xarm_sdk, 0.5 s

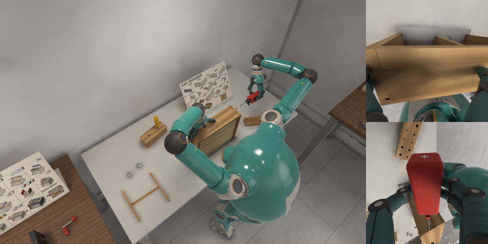R 242 -449 273, -33 34 -88, -87 26 42, 35, tips 0 -27 145, 12 25 146, -12 25 146. L 366 -22 264, -5 -18 -98, -28 -94 19, 126, tips 0 92 134, 12 -90 136, -12 -91 136. Base. Camera -38 657 1403, 38 -47 -80, -79 -61 -2
right.set_servo_cartesian([242.4, -448.7, 273.4, 154.4, 12.4, -112.5])
right.set_gripper_position(235)
right.move_thumb(0.0, -26.6, 144.8)
right.move_index(11.5, 25.4, 146.0)
right.move_middle(-11.5, 25.2, 145.9)
left.set_servo_cartesian([366.0, -22.4, 263.5, 169.1, -0.4, -16.7])
left.set_gripper_position(850)
left.move_thumb(0.0, 92.0, 133.9)
left.move_index(11.5, -89.8, 135.7)
left.move_middle(-11.5, -90.7, 135.6)
base.move(0.0, 0.0, 0.0)

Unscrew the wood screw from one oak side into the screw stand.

right.set_servo_cartesian([239.6, -458.3, 274.7, 154.4, 12.5, -112.4])
right.set_gripper_position(137)
right.move_thumb(0.0, 16.5, 120.3)
right.move_index(11.5, -9.5, 130.1)
right.move_middle(-11.5, -10.7, 128.9)
left.set_servo_cartesian([365.4, -23.5, 263.3, 169.2, -0.5, -16.6])
left.move_thumb(0.0, 90.9, 134.4)
left.move_index(11.5, -88.2, 136.9)
left.move_middle(-11.5, -88.6, 137.0)
base.move(0.0, -0.1, 0.0)
